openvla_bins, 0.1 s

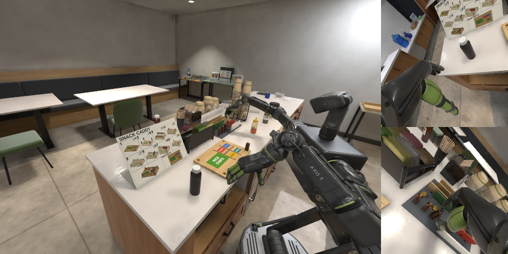R 349 -83 1427, -4 90 42, -87 -24 43, 22, tips 15 21 124, 15 73 125, 6 43 74, -10 41 66, -21 39 60. L 209 203 610, -4 91 42, 98 12 -16, 96, tips 15 12 123, 21 -106 124, 4 -106 125, -13 -107 122, -28 -104 102. Base. Camera 888, 4 -90 -43

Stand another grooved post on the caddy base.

125 129 138 127 138 132 59 128 128 128 128 128 128 128 128 128 128 128 128 128 128 128 128 128 128 128 128 128 255 128 128 128 128 128 128 128 128 128 128 128 128 128 128 128 128 128 128
